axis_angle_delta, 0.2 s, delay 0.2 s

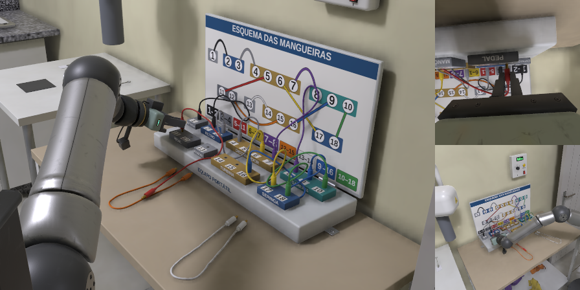R 838 -59 94, 59 -70 -40, 76 65 -1, 10. Base. Camera -427 -232 639, 90 5 -43, 6 -100 1

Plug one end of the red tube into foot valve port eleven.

position: 0.0 -0.1 -1.4; gripper: 0.0
base: 0.0 0.0 0.0
